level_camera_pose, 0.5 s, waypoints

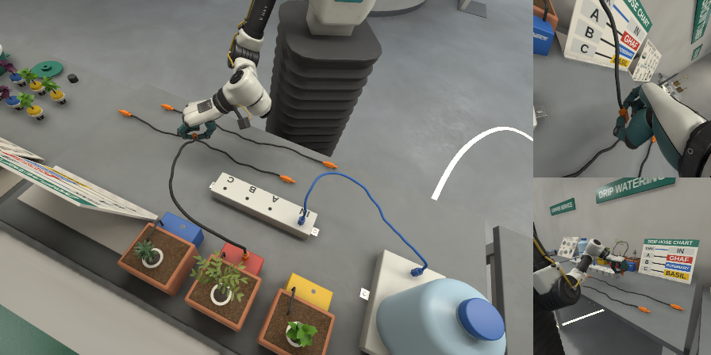R -162 600 519, -27 96 0, -92 -26 -28, 3, tips 19 34 106, 19 59 108, 7 45 62, -10 43 55, -22 42 50. Base. Camera 681, 7 83 55, 100 -9 0
R460650380473596500408474472003t500500500i500500500m500500500r500500500l500500500 B500500500

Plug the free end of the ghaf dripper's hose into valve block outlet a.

R460650379473596500408474472000t500506497i501493496r500501500
